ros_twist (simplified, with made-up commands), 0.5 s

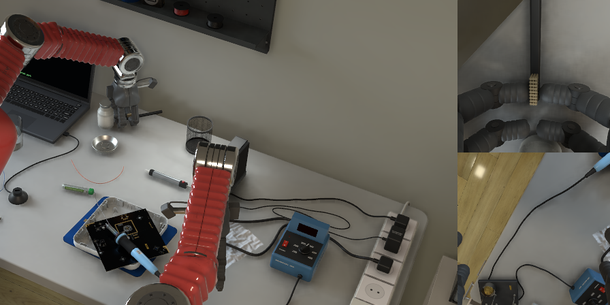R 541 63 235, 0 0 -100, 0 100 0, 126, tips 18 -74 147, 18 74 147, -18 74 147, -18 -74 147. L 399 774 -1, -3 12 -99, 26 -96 -12, 6, tips 18 12 130, 18 -11 131, -18 -11 130, -18 11 130. Camera 360 -904 1351, 15 74 -65, 99 -13 9

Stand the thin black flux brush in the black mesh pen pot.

right_twist: {linear: {x: 0.000, y: 0.000, z: 0.000}, angular: {x: 0.00, y: 0.00, z: 0.00}}
right_gripper: {position: 0.126}
right_thumb: {thumb_x: 0.000, thumb_y: 0.000, thumb_z: 0.000}
right_index: {index_x: 0.000, index_y: 0.000, index_z: 0.000}
right_middle: {middle_x: 0.000, middle_y: 0.000, middle_z: 0.000}
right_ring: {ring_x: 0.000, ring_y: 0.000, ring_z: 0.000}
left_twist: {linear: {x: 0.000, y: 0.000, z: 0.000}, angular: {x: 0.00, y: 0.00, z: 0.00}}
left_gripper: {position: 0.000}
left_thumb: {thumb_x: 0.000, thumb_y: -0.009, thumb_z: -0.005}
left_index: {index_x: 0.000, index_y: 0.015, index_z: -0.010}
left_middle: {middle_x: 0.000, middle_y: 0.017, middle_z: -0.009}
left_ring: {ring_x: 0.000, ring_y: -0.016, ring_z: -0.009}
